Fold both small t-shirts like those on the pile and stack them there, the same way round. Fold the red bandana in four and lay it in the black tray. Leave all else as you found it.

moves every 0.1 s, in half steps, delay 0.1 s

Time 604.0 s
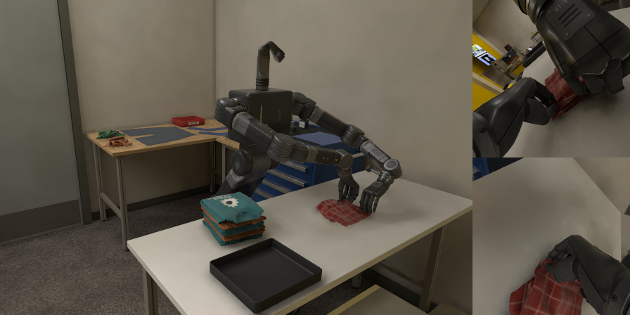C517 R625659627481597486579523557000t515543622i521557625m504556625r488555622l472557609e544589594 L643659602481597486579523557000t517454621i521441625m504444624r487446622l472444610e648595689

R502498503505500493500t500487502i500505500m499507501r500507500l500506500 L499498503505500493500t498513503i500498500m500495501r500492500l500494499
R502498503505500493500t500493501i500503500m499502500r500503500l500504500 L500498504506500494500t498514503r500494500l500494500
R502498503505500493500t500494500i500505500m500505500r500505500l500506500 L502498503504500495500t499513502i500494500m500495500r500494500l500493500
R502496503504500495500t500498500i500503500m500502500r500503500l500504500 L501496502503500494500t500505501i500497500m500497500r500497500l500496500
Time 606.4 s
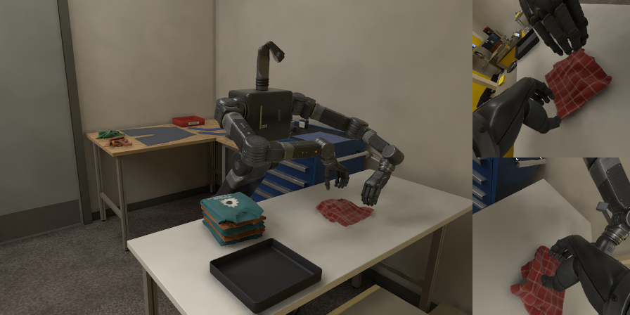C517 R606636614501600500582500558044t515517624i521576625m504577625r487577622l472578610e514585572 L646648603498600499581502559040t515480624i521426625m503426625r487425622l472423609e653586689

R444486454 L499474487
R445490456501502502500e443488482 L498474485501500497500t500501500m501499500r500499500l500499500
R447492456e444486483 L496478486i500499500
R449492455 L498476485t500501500m500499500
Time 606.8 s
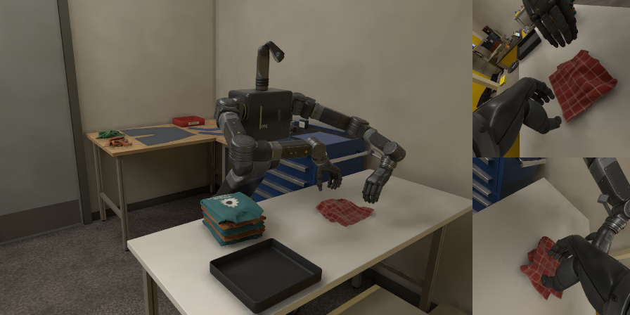C517 R595634605500600500582500557044t515517624i521576625m504577625r487577622l472578610e502583568 L647643600499600499581501559041t515481624i521425625m504425625r487424622l472422609e652584686

R450494457 L498478485502500499500
R452494461 L498478485t500501500i500499500m500499500r500499500l500499500e498484480
R458496462500502500500 L496480486
R463498468 L497482488
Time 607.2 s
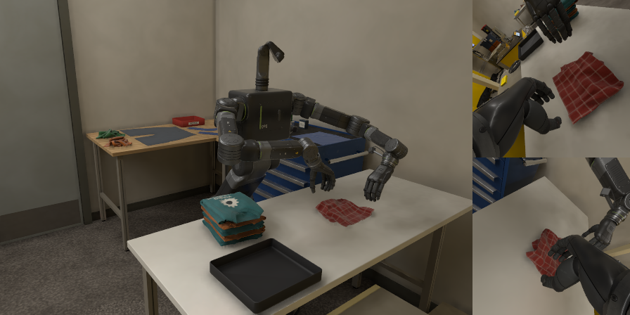C517 R586633596500600500583500556044t515517624i521576625m504577625r487577622l472578610e491582567 L647639597500600500581500559043t515482624i521424625m504424625r487423622l472422609e652581683

R477498481
L499494498
hold
hold
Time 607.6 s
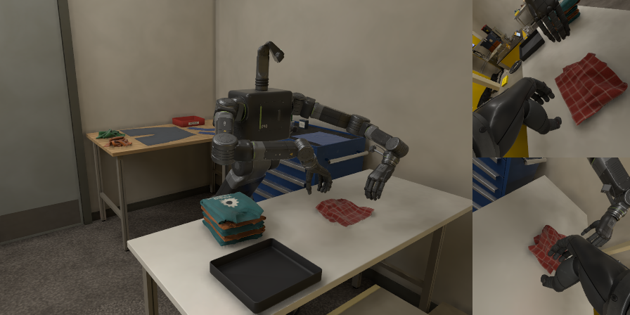C517 R583633594500600500583500556044t515517624i521576625m504577625r487577622l472578610e488582567 L646638596500600500581500559044t515482624i521424625m504423625r487423622l472421609e652581682

hold
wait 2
L499498503
hold
hold
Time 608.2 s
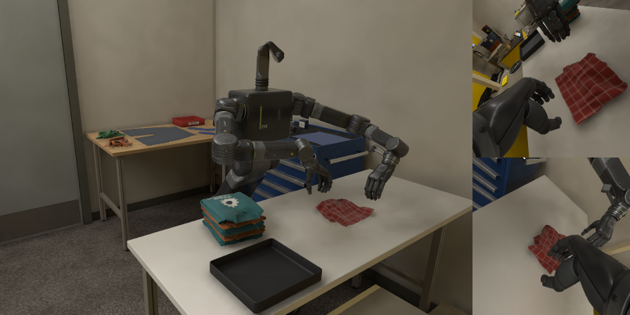C517 R584633594500600500583500556044t515517624i521576625m504577625r487577622l472578610e488582567 L647638596500600500581500559044t515482624i521424625m504423625r487423622l472421609e652581682

L497498502
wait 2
L488498495
L477500488t500501500
L464504481
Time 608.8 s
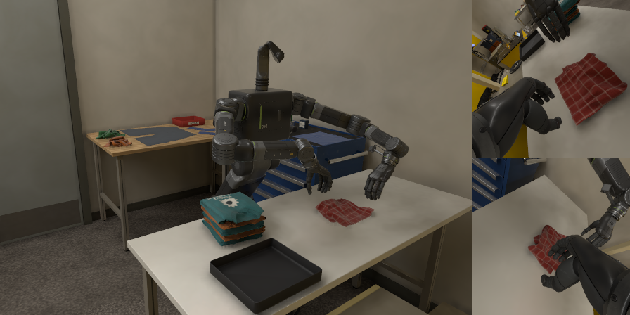C517 R584633594500600500583500556044t515517624i521576625m504577625r487577622l472578610e488582567 L645638596500600500581500559044t515482624i521424625m504423625r487423622l472421609e652581682

L461506481
L459508480
L458510478i500499500r500499500l500499500
L455514478
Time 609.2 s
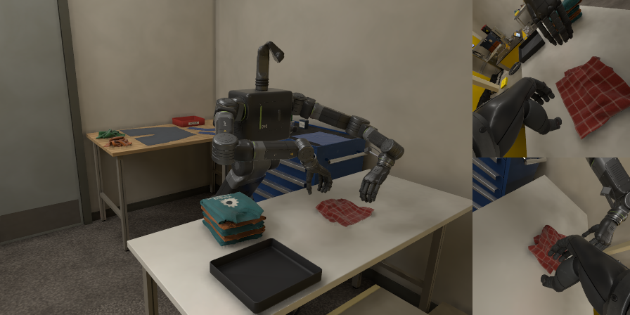C517 R584633594500600500583500556044t515517624i521576625m504577625r487577622l472578610e488582567 L638640591500600500581500559044t515483624i521424625m504423625r487423622l472421609e650583678

L453516479e486506476
L453518479e486506476
L453520479m500499500
L454524480
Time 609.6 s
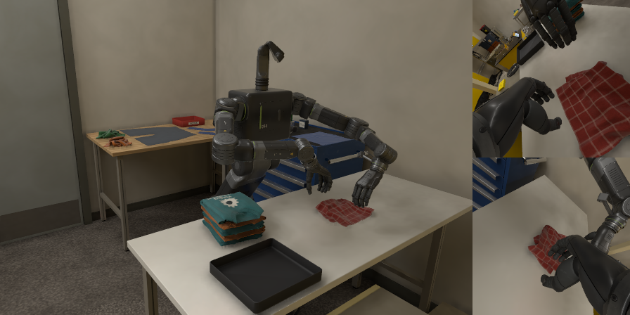C517 R584633594500600500583500556044t515517624i521576625m504577625r487577622l472578610e488582567 L629644587500600500581500559045t515483624i521423625m504423625r487422622l472421609e647585674

R498498501 L454524480
L452526481
L453530483
L460532486
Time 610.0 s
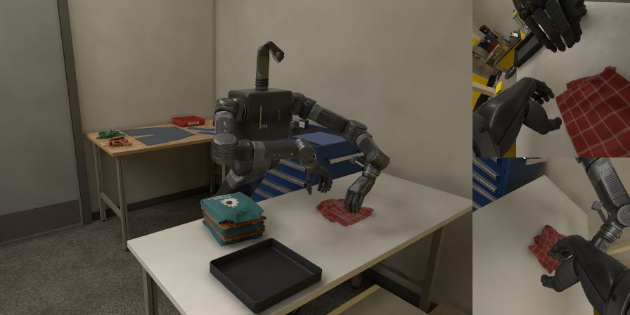C517 R583633594500600500583500556044t515517624i521576625m504577625r487577622l472578610e488582567 L620650582500600500581500559045t515483624i521423625m504423625r487422622l472421609e643588669

L470534487499500498500
L480534493
L489536497
L496534500
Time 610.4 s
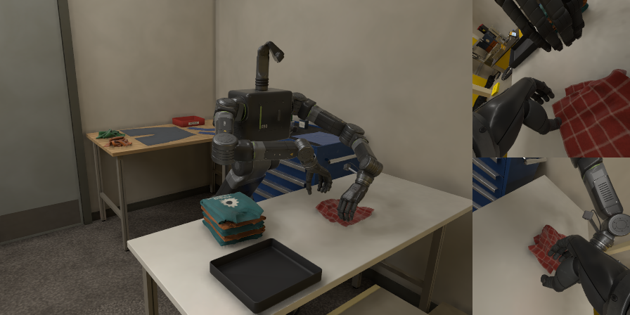C517 R583633594500600500583500556044t515517624i521576625m504577625r487577622l472578610e488582567 L614657580500600500581500559045t515483624i521423625m504423625r487422622l472421609e639592667

L498528501t500499500i500502500m500502500r500502500l500502500e489510493
L500518504t501495500m500501500e495504496
L505506504t500498500m500502500r500502500
Lt500497500r500505500l501504500
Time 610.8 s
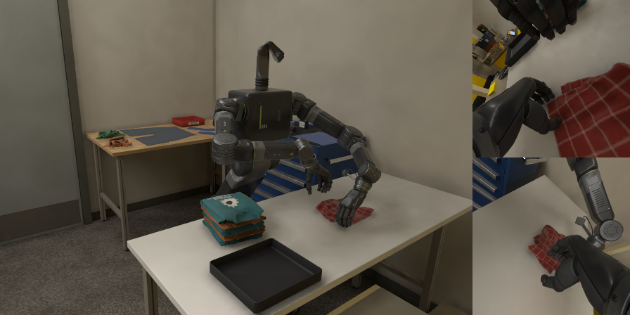C517 R583633594500600500583500556044t515517624i521576625m504577625r487577622l472578610e488582567 L614661580500600500581500559042t515481624i521424625m504424625r487424622l472422609e638593666

L506502506t501488498i499507499m500504499l501505500
L506502506t502479495i499512498m500506499r500504500
L507502508t502477494i500513498m500507499r500503500l500503500
Lt501483495i500511498m500507499r500504500l500504500
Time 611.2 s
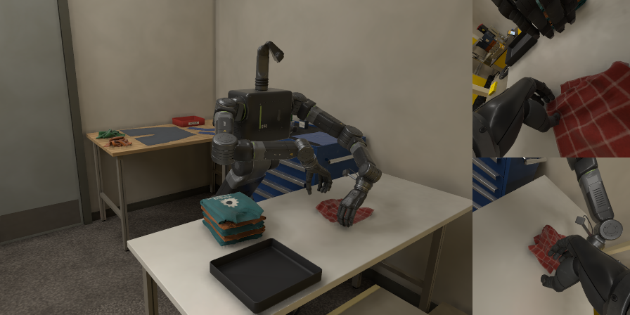C517 R583633594500600500583500556044t515517624i521576625m504577625r487577622l472578610e488582567 L615662580500600500581500559020t516465621i520433624m504429624r487429622l473427609e638593667

L504500507t500490497i500508499m500507499r500505500l500505500
L504500507t500494499i500506499m500506499r500506500l500506500
L506498506i500505499m500505499r500505500l500505500
L506498506t500495499i500506499m500504500r500505500l500505500
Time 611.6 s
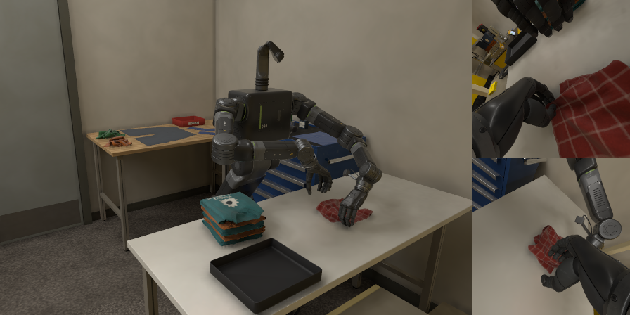C517 R583633594500600500583500556044t515517624i521576625m504577625r487577622l472578610e488582567 L616662581500600500581500559000t517454618i521440623m504437623r487435622l473433609e639593667

Li500507498m500503500l500504500
L505500504t500494498i499508498m500504500r500503500l500503500
L506500506t500493498i499509498r500503500l500503500
L506500506t500492497i499510497m500504499
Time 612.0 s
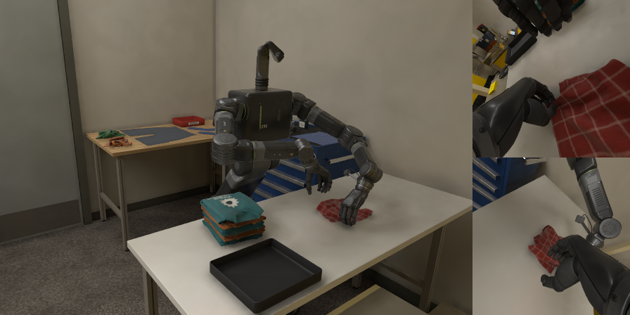C517 R583633594500600500583500556044t515517624i521576625m504577625r487577622l472578610e488582567 L617662582500600500581500559000t517453619i521440624m504440623r487440622l473438609e639593668

L506500506t501491496i500511496m500504499r500503500l500502500
L506502506t501490496i500512496m500504499l500502500
L506502506
L504502507m500504499r500501500
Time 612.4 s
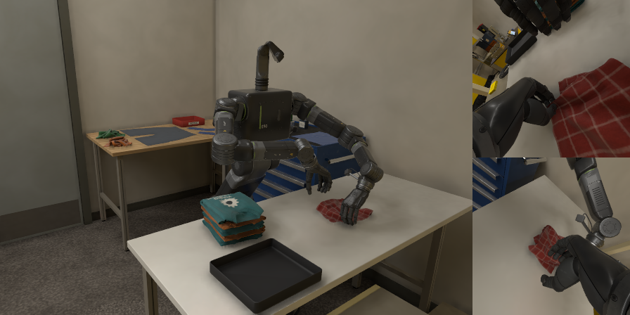C517 R583633594500600500583500556044t515517624i521576625m504577625r487577622l472578610e488582567 L618662582500600500581500559000t517453620i521440624m504442624r487443622l472441609e640593669

R499498503 L504502507i499513496r500501500l500501500
Lt501489495m500505499r500502500l500502500
hold
Lt501488495i500514496
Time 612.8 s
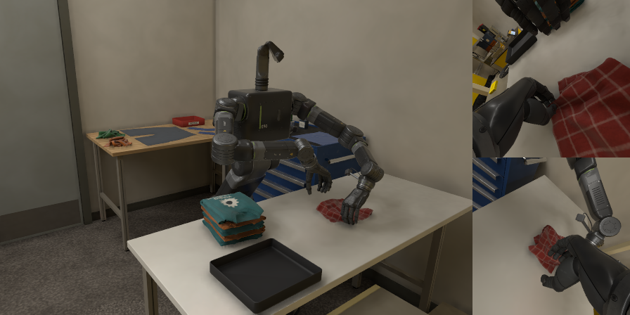C517 R583633594500600500583500556044t515517624i521576625m504577625r487577622l472578610e488582567 L618661583500600500581500559000t517454620i520440625m504443624r487445622l472443609e640593669

Li500514495m501505498r500501500l500501500
Lt501487494l500501500
Li499514495r500502500l500501500
Lm500505498l500501500
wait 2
Lt501486494i500515495m500505498
hold
Ll500501500
L500504504t501485493i499515494m501506497
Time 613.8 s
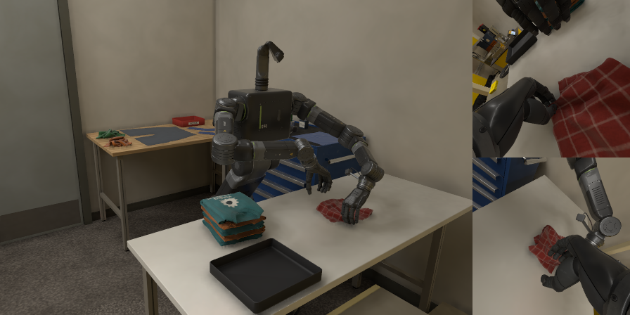C517 R583633594500600500583500556044t515517624i521576625m504577625r487577622l472578610e488582567 L618661583500600500581500559000t518454621i522441626m504444624r487447622l472445609e640593669

Lm501506498r500501500
L501500506
L501492506
L502482508500498500500i499516494
L503470505500496500500l500501500
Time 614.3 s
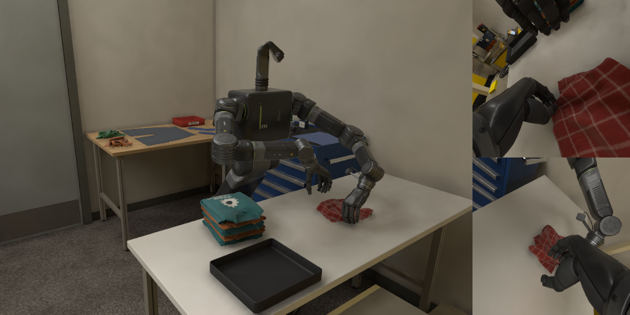C517 R583633594500600500583500556044t515517624i521576625m504577625r487577622l472578610e488582567 L619660583500600500581500559000t518454621i522441626m504444625r487448622l472446609e641593670

L504466507500494500500
L502464508m500506497
L502464508500496500500
L504464507500496500500
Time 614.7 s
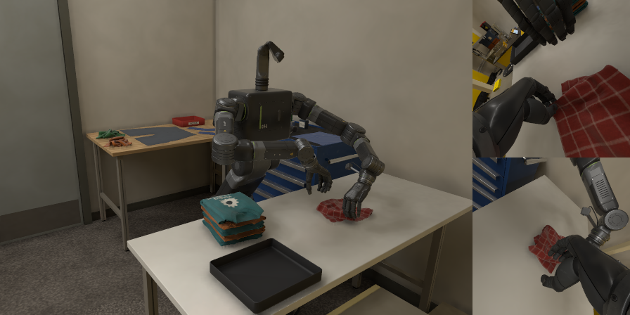C517 R583633594500600500583500556044t515517624i521576625m504577625r487577622l472578610e488582567 L620655585500600500579500562000t518454621i522441626m504445625r487448622l472447609e643590672

L503468505500494500500
L503474505e511482507
L500480504
hold
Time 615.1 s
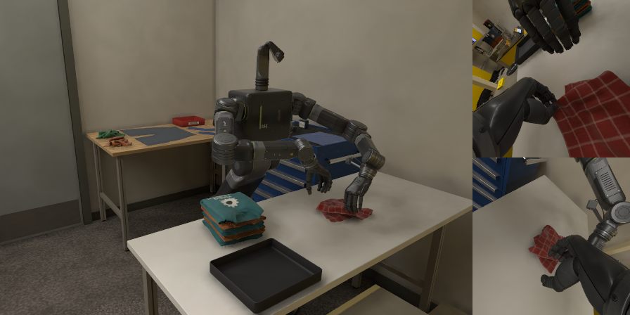C517 R583633594500600500583500556044t515517624i521576625m504577625r487577622l472578610e488582567 L620649585500600500577500564000t518454621i522441626m504445625r487448622l472447609e646587674

L499496503
hold
hold
R503502498500502500500 L504488511500492500500
R509506495499506498500 L508478523500486500500
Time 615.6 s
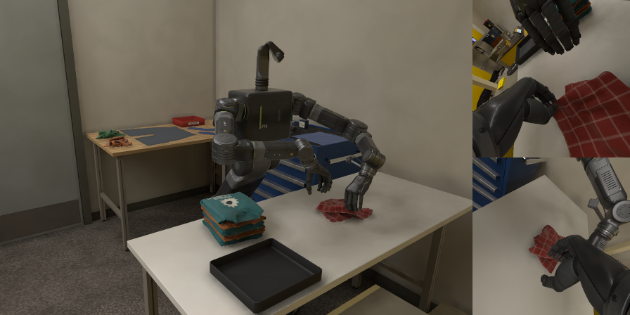C517 R584633593500600500583500555044t515517624i521576625m504577625r487577622l472578610e489582567 L621648586500600500576500565000t518454621i522441626m504445625r487448622l472447609e647586675

R512508493501508497500 L514472533500482500500
R513510495501508497500 L515470538500480500500
R516512491501508497500 L517470541500478500500
R517514490501510497500 L517472541500476500500
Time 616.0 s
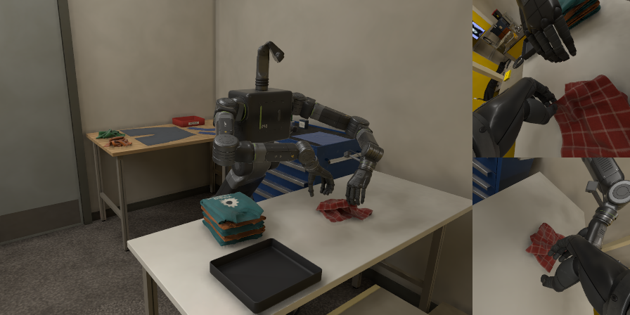C517 R587636592502600501586498551044t515517624i521576625m504577625r487577622l472578610e490583567 L624642593500600500566500575000t518454621i522441626m504445625r487448622l472447609e652582685

R518516492502512499500 L515480542500474500500
R521518493501512497500 L514484540500472500500
R521518493501510497500 L514488540500472500500
R524520493501510497500 L513492539500474500500
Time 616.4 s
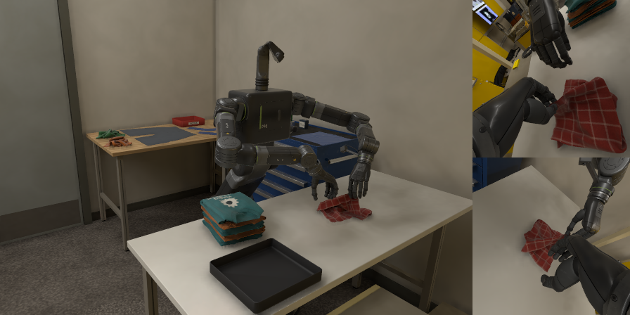C517 R591640590503600502590497544044t515517624i521576625m504577625r487577622l472578610e492586568 L627639601500600500551500586000t518454621i522441626m504445624r487448622l472447609e656579696

R527520494501510497500 L512494537500474500500e511484542
R529522495499510498500 L511496535500474500500
R529520495499508498500 L510494529500476500500
R528522496500508500500 L509496527500478500500
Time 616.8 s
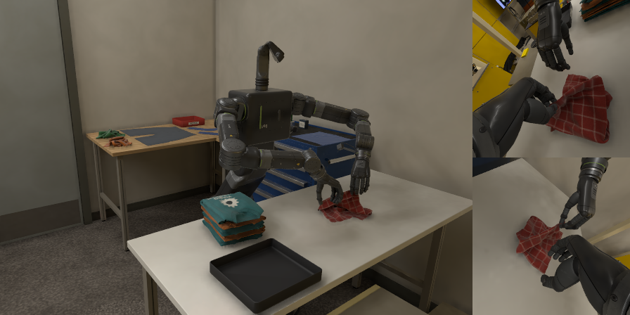C517 R597644589504600501592496538044t515517624i521576625m504577625r487577622l472578610e497588570 L630638608500600500535500594000t518454621i522441626m504445624r487448622l472447609e658577704

R524524498502510499500e522508506 L507496524500480500500
R520524498501510497500 L504498519500484500500
R514522501 L500498512500490500500
R509524499499504498500
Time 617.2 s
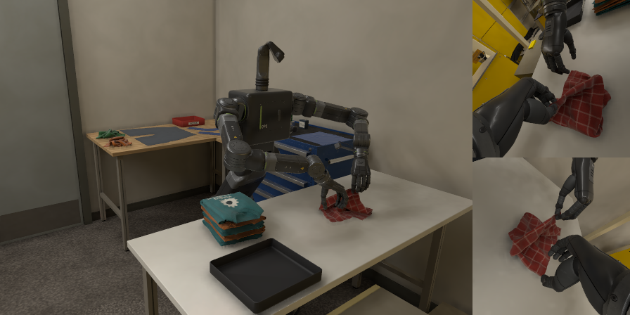C517 R602649588505600502594495533044t515517624i521576625m504577625r487577622l472578610e500590571 L631638611500600500525500597000t518454621i523441626m504445624r487448622l472447609e658577709

R507524500
R504524500500502500500
R503522501500502500500
R501520502
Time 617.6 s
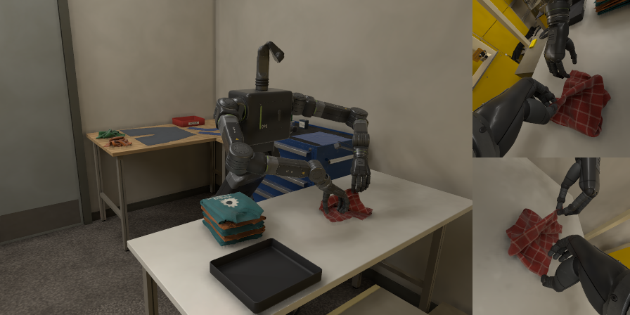C517 R603654588505600502595495531044t515517624i521576625m504577625r487577622l472578610e502593572 L631638611500600500524500597000t518454621i523441626m504445624r487448622l472447609e658577709

R499510503
R498504501
hold
hold
